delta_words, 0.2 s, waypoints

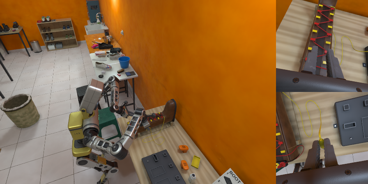R 62 971 781, 28 95 11, 37 0 -93, 11. L -62 1020 978, 72 64 27, 36 0 -93, 19. Base. Camera 1286, -1 61 79, 100 1 0

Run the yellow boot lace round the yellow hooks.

R right 9 up 92 near 12 tipaway 5 cw 2 tipright 15 close 11 L left 1 near 1 tipaway 0 B500500500
